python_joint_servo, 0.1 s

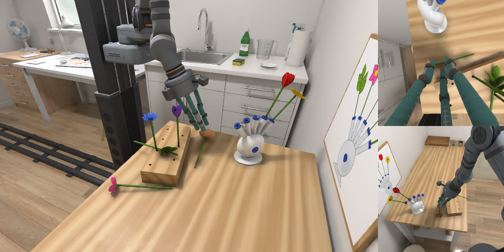R joints 25 21 47 127 101 27 -13, 527 -252 101, 42 10 -90, 51 -85 15, 30. Torso joints 846. Base. Camera 733 -818 464, -35 78 -52, 91 41 0
arm.servo_j([0.442, 0.373, 0.812, 2.221, 1.763, 0.466, -0.223])
arm.gripper.move(0.030)
torso.move(0.846)
base.move(0.000, 0.000, 0.000)

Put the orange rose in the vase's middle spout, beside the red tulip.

arm.servo_j([0.326, 0.515, 0.890, 2.193, 1.932, 0.436, -0.450])
